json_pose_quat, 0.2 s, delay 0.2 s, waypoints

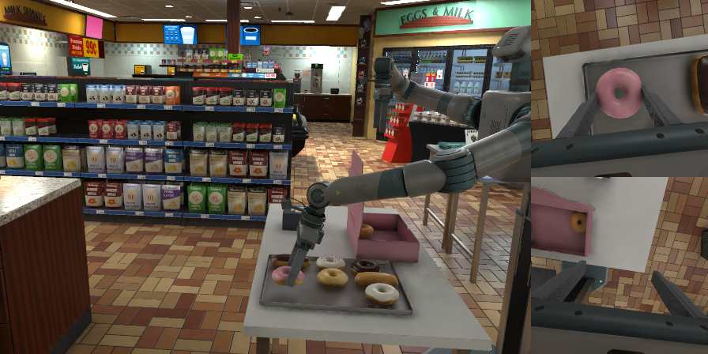R 448 -344 414, 0 0 -100, 0 -100 0, 128. L 817 393 61, 31 0 -95, 0 -100 0, 80. Base. Camera 830 1578 630, 5 -97 -23, -100 -6 2
{"right": {"position": [0.448, -0.344, 0.414], "rotation": [0.000, 1.000, 0.000, -0.002], "gripper": 0.128}, "left": {"position": [0.817, 0.393, 0.061], "rotation": [0.000, -0.987, -0.001, -0.158], "gripper": 0.080}, "base": [0.000, 0.000, 0.000]}

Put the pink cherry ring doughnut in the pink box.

{"right": {"position": [0.447, -0.344, 0.414], "rotation": [0.001, 1.000, 0.000, -0.001]}, "left": {"position": [0.793, 0.382, 0.104], "rotation": [-0.003, -0.988, 0.003, -0.157], "gripper": 0.081}}
